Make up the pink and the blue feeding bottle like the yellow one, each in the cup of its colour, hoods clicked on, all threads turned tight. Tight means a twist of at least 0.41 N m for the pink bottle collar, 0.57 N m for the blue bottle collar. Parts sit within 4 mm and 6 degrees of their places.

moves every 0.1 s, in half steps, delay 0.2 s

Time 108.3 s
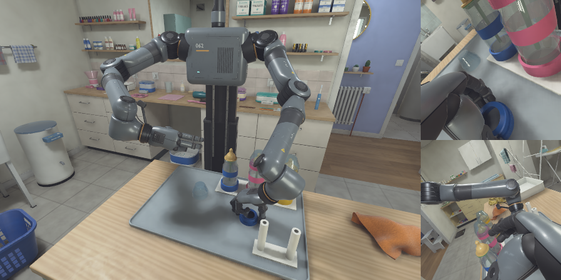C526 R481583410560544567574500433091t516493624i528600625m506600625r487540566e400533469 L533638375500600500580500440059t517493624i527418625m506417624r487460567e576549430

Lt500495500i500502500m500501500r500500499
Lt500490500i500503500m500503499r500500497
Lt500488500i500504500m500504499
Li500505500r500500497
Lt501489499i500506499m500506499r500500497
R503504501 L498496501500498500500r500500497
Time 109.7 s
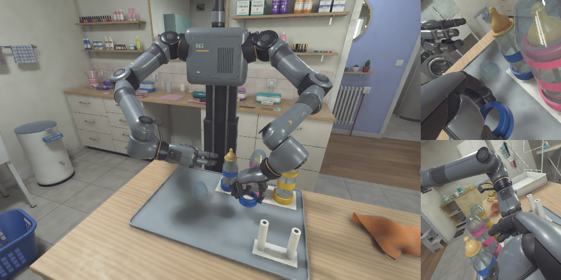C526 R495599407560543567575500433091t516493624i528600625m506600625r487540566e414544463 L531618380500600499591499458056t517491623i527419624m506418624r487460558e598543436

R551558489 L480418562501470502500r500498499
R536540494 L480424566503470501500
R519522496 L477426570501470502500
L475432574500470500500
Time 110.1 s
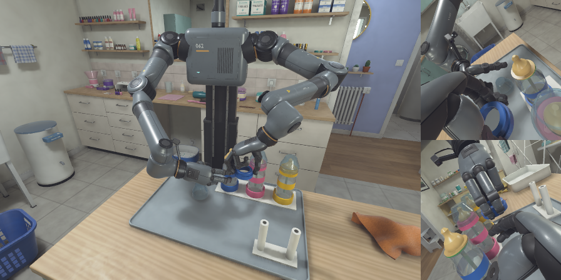C526 R509616404560543567574500433091t516493624i528600625m506600625r487540566e434552457 L527598393500600499598500483056t517491623i527419624m506418624r486458556e616531446

L473444579500472500500
L473462575501474502500
L483494555503478501500
L491520533503484501500
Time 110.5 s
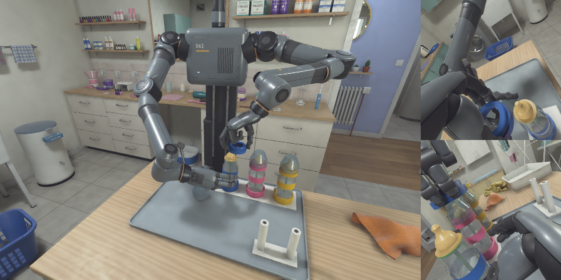C526 R511617404560543567574500433091t516493624i528600625m506600625r487540566e436552457 L523585407501600499600499502056t517491623i527419624m506418624r486457556e622524452

L498522513
hold
L499502498500500500500
hold
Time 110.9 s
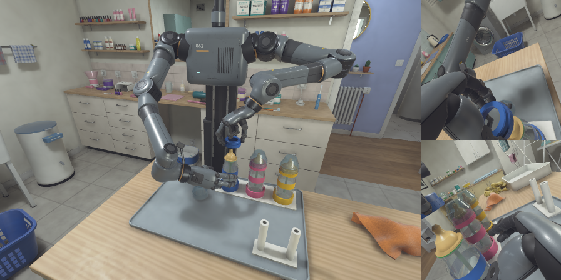C526 R511617404560543567574500433091t516493624i528600625m506600625r487540566e436552457 L521587416500600500599500514056t517491623i527419624m506418624r486457556e624524455

hold
R507508512t500503500i500497500m500498500 L497510504
R514516522t500505500i500495500m500496500 L497524506
R522522531 L498538505
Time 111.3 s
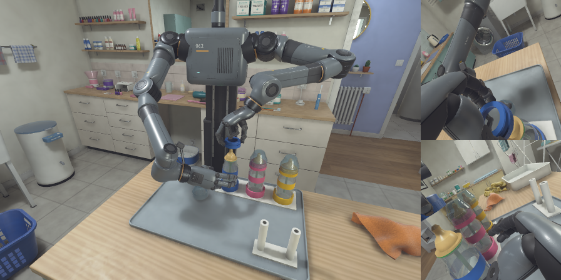C526 R511617404561544567574500433091t516493624i528600625m506600625r487540566e435553457 L520587415500600500599500514056t517491623i527419624m506418624r486457556e624525455

R528522533t500504500i500495500m500496500 L499544503
R528522533t500504500i500495500m500496500 L500544500
R526518529t500504500i500495500m500496500e499506507 L498540501
R519512521t500504500i500495500m500496500 L500534500
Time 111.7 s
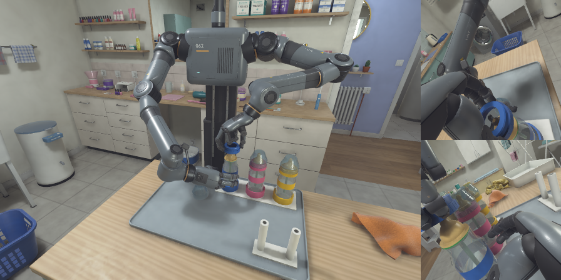C526 R515622410560543567574500433081t517498624i528595625m506596625r487540566e435555460 L520594416500600500599500514056t517491623i527419624m506418624r486457556e623529456

R509508511t500504500i500495500m500495500 L500530500
R504504507t500504500i500495500 L500524500
Rt500504500i500495500m500495500 L501518502
Rt500504500i500495500m500495500 L503516501
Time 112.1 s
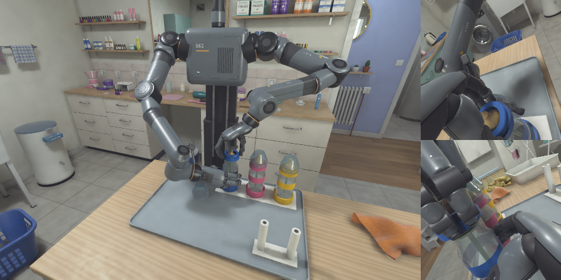C526 R519625415560544567574500433069t517503624i527587625m506591625r487540566e435557461 L520602416500600500599500514056t517491623i527419624m506419624r486457556e622534456

Rt500504500i500495500m500495500
Rt500504500i500501500m500495500 L502508499
Rt500504500i500502500m500495500
Rt500499500i500502500m500495500
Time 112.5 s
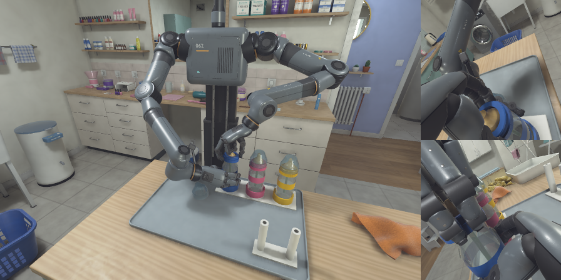C526 R519625415560543567574500433061t517507624i527583625m506586625r487540566e435557461 L520603416499600500599501514056t517492623i527419624m506419624r486457556e622534457

Rt500502500i500497500m500499499
Rt500506500i500495500m500497499r500500498
Rt501511500i499493500m500495499r500500497
Rt501515499i499493500m500493499 L503504501501506497500t502483499i499507500m500507499r500501501
Rt502528496i499487499m500486497r500500497 L504506500501540497500t503470496i499513499m500513498r500501502
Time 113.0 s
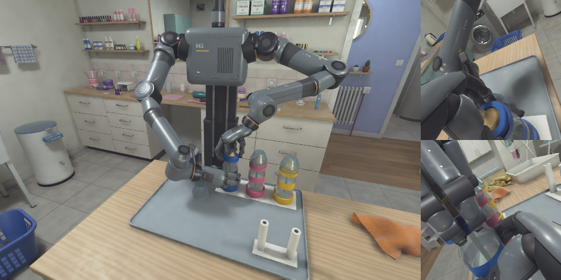C526 R519625415560543567574500433058t517509624i527583625m506584625r487540566e435557461 L520603416499600500599501514056t517492623i527419624m506419624r486457556e622534457

Rt503543489i498479496m500479494r500500497 L504506500501578497500t504455489i498521497m500520495
Ri498478496m500478494 L502502499502600499500t504455488i498523496m500522494
Rt503544487i498475495m500476493r500500497 L498498501503608501500t504455487i498525495m500524493r500499499
L499498503503614501500
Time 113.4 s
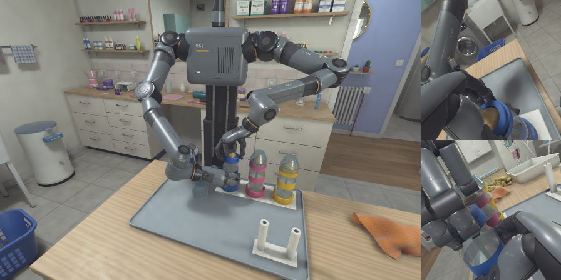C526 R520625415560543567574500433055t517511624i527582625m506583624r487540562e435557461 L521604416501600499597499477054t517489623i527419625m506418624r487458558e616532447

Rr500501497 L499498503503614501500
L501498502503612501500
L501498502504612500500
Rr500501499 L502498503503612498500
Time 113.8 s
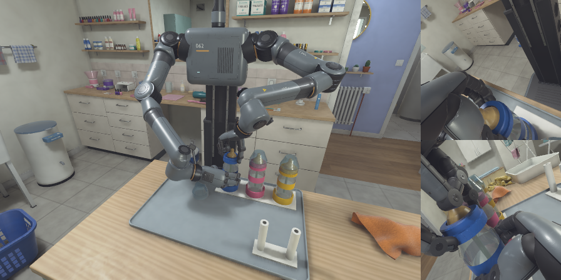C526 R520625415560543567574500433054t517511624i527582625m506582624r487541559e434557461 L521604416500600498549499413054t517489624i527419625m506419624r486457557e602535435

L502498503503614498500e426494459
L501498502503614498500e430462452
Rr500501499 L501496502503614498500e433436450
L503496501505612497500e436424456
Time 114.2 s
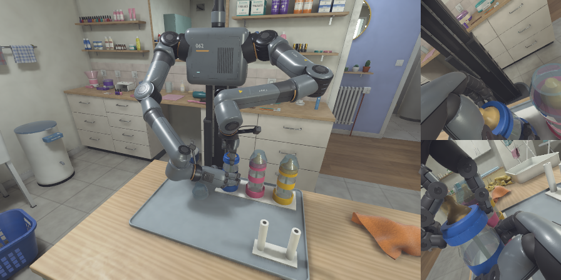C526 R520625415560543567574500433054t517511624i527582625m506582624r487542557e435557461 L521604416500600498470498405054t517490624i527420625m506419624r486457557e586533425

L504496500504612495500e445430467
L504498500503612496500e454430475
L504498500503608496500
L505496502503574496500
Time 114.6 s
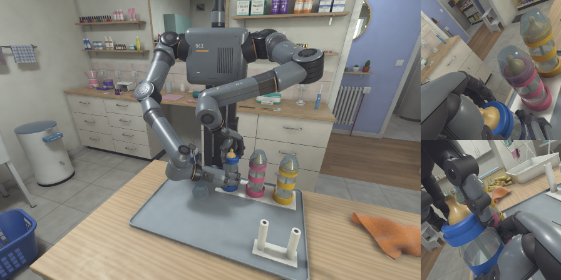C526 R520625415561543567574500433054t517511624i527582625m506582624r486543557e435557461 L520604415499600499409498458054t517490624i527420625m506420624r486457557e575518418

L505496502502532495500
hold
hold
Lt503460491i499519497m500518495
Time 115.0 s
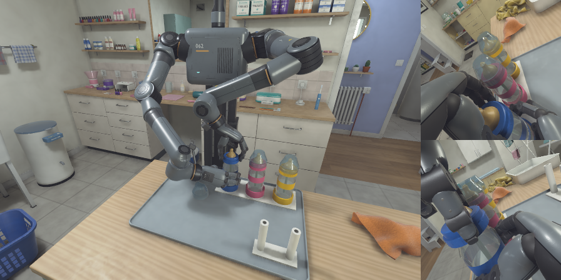C526 R520624415561543567574500433054t517511624i527582625m506583624r486543557e435557461 L520604416498600500400498500054t517490624i527420625m506420625r486457557e573515417

L505496502t501482498i499508499m500508498
L507494501t500501500i500499500m500499500e489486497
L507494501500492496500t500501500i500499500e484478495
L504496500501454497500t500501500i500498500m500498500e489484497
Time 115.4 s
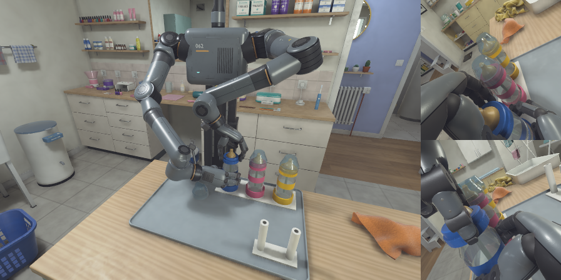C526 R520624415561543567574500433054t517511624i527582625m506583624r486543557e435557461 L520604416498600500400498500054t517491624i527420625m506419625r486457557e573515417

L501498502501414497500t501500500i500497500m500498500
L500498500500394500500t501502500i500495500m500495500
L501500502500388500500t501505500i501491500m500490500r500502504e532514507
L502500503500386500500t501507500i501490500m500490500r500501505
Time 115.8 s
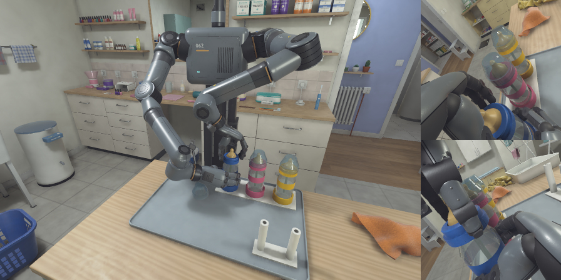C526 R520625415560543567574500433054t516512624i527582625m506583624r486543557e435557461 L521604416500600500408500460062t516496623i527418625m506417625r486457557e574514417

L500500504500388500500t501504500i501493500m500494500r500501505
L499500503500388500500t500501500i500497500r500501505
L498500501501388502500t500498500r500501505
R499500498 L498500501501388502500r500501504
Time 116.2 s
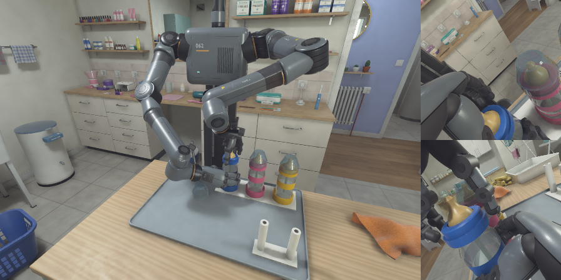C526 R519625415560543567574500433054t516511624i527581625m506582624r486543557e435557461 L521604417500600499458500409077t517501623i528408625m506408625r487458561e581516419

L498500501498388501500e579486538
L498500501498388501500
L497498499499390503500e572476547
L497498499499394503500
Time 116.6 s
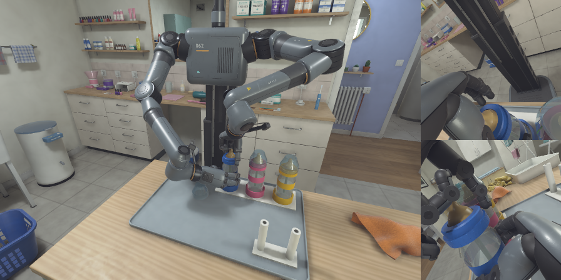C526 R520625415560543567574500433054t516511624i527581625m506582624r486543557e435557461 L521604417501600499547499412076t517500623i528407625m506408625r487459566e601514428

L499500498498400501500
L497500499499414503500e540472535
L496498500499428503500
L496496500499436503500
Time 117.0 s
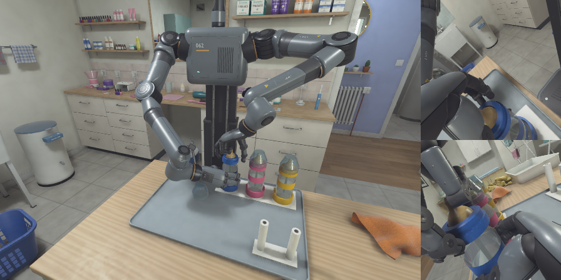C526 R520625415560543567574500433054t516511624i527581625m506582624r486543557e435557461 L521604416502600500595498468076t517500623i528407625m506408625r487459566e612509437

L495498503499438503500e537542546
L497498504499436503500
L501500502498430501500
L497500499498424501500
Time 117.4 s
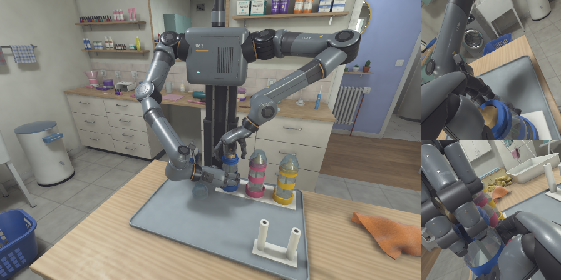C526 R519625415560543567574500433054t516511624i527581625m506582624r486543557e435557461 L520604416501600501599499515076t517500623i528407625m506408625r487459566e619515445

L495500498498412501500
L498498497496396500500e494608547
L498496497496388500500
L500496496496386500500
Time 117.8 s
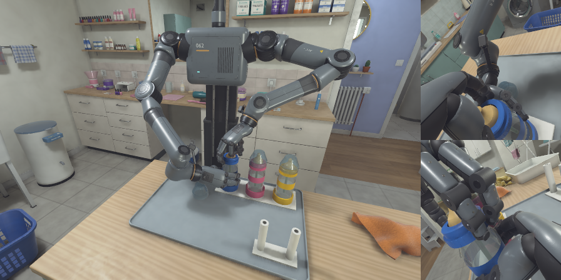C526 R519625415560543567574500433054t516511624i527581625m506582624r486543557e435557461 L520604416501600501573499569076t517500623i528407625m506408625r487459566e621533455

L500498496497388499500e426612507
L501500497497388499500
Rt505544487m500476494 L501498497499388498500
L500498500499394498500e393586510
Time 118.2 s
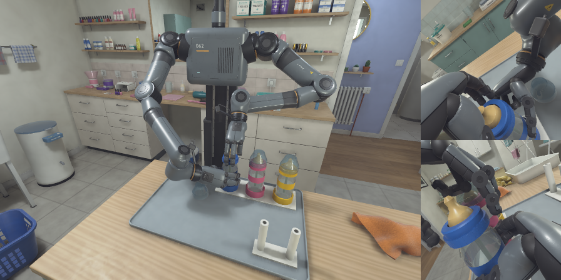C526 R519625415560543567574500433054t516511624i527581625m506582624r486543557e435557461 L520604415499600500499500600076t517500623i528407625m506408625r487459566e607557458

L499498503498432497500
hold
hold
L502500499500500500500
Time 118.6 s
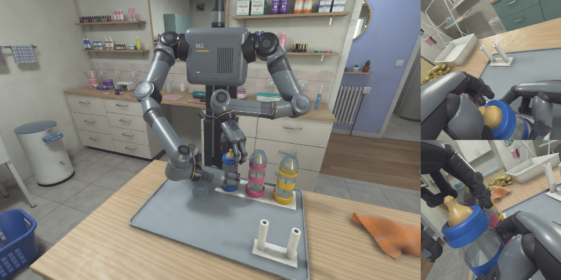C526 R519625415560543567574500433054t516511624i527581625m506583625r486543557e435557461 L520604415500600500443500582076t517500623i528407625m506408625r487459566e593568460

Lt500496500i500502500m500503500
L494504497t500494500i500504500m500505500
L488506495t500494500
Lt500494500i500504500m500505500
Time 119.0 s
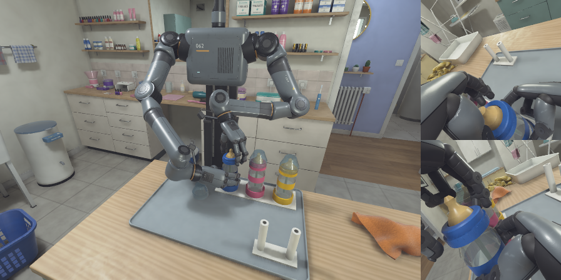C526 R519625415560543567574500433054t516511624i527581625m506582625r486543557e435557461 L521604415500600500442500581073t517498623i528408625m506409625r487459566e592569459

L499502498t500494500i500504500m500505500
Li500504500m500505500
Lt499500500i500504500m500505500
Li500505500m500501500
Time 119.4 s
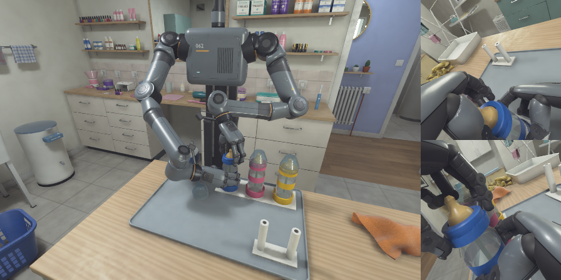C526 R519625415560543567574500433054t516511624i527581625m506582625r486543557e435557461 L519605415500600500442500581061t517491623i527413625m506415625r487459566e591569459

L500500500500508500500
L499500498502546499500t500499500i500505500m500499500
L497502499502586499500t500498500i500501500m500501500e588434485
L500502500501606502500t501481499i500507499m500509498r500500499
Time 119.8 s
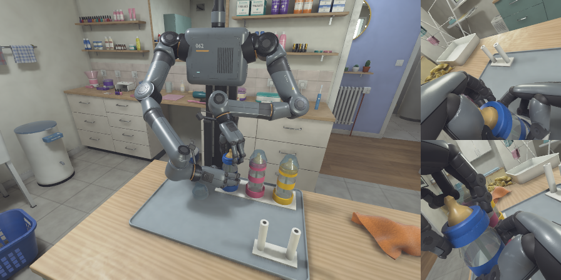C526 R519625415561543567574500433054t516511624i527581625m506582625r486543557e435557461 L519605414501600500454500589059t517493623i527418625m506416625r487459566e595566458

L501500502501612502500t502464494i499514498m500517496r500500497
L501500502501612502500t503454488i498521496m500521494e587390492
L498500501500614500500t502456488m500521494r500500497
L500500500500614500500t502455487i498522496m500524494r500500497
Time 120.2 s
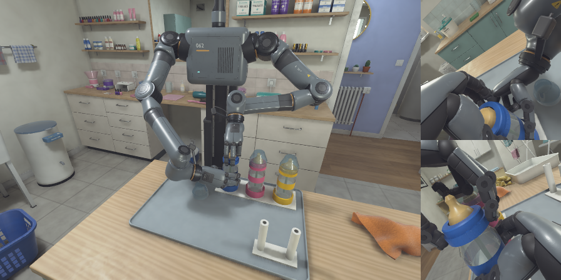C526 R520625415560544567574500433054t517511624i527581625m506582625r486543557e435557461 L519605415501600500520500598054t518489624i527420624m506418624r487459564e610552457

L502500499503610501500
L503500496501598502500m500524493r500500497
L502500495501584502500
L500500496501576502500t503455486r500499497e471416441
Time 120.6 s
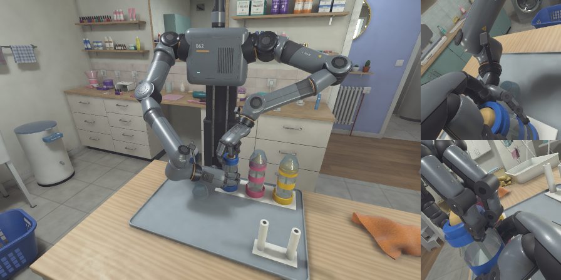C526 R519625415561543567574500433054t517512624i527581625m506582625r486543557e435557461 L519605416501600500589499546053t517489624i526421625m506418625r487459561e621526450

L502502495501568502500
L501502493500564500500
L501502493500562500500r500499498
L500502496500572500500e466510469
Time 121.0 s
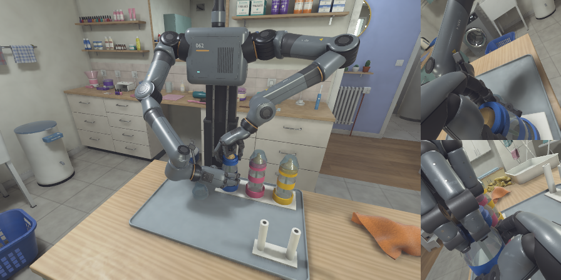C526 R519624414561543567574500433054t517512624i527581625m506582625r486543557e435556461 L519605416501600500600499496053t517489624i526421625m506418625r487458558e614510438

L501502497502588499500
L499502498502600499500
L498502497502608499500
L496502497502612499500
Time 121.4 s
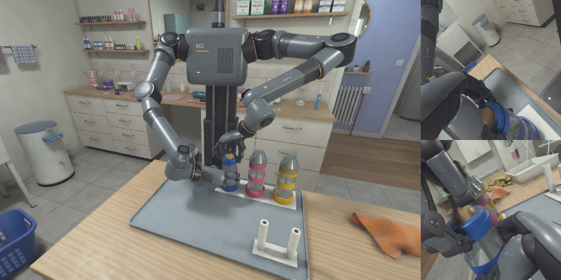C526 R519624415561543567574500433054t517511624i527581625m506582625r486543557e434557461 L519605416500600499579499439053t517488624i526421625m506418625r486458556e606514431

L496502497502612499500e414522454
L498502497500612500500
L499502498499612498500
L497500499499612498500e423502472
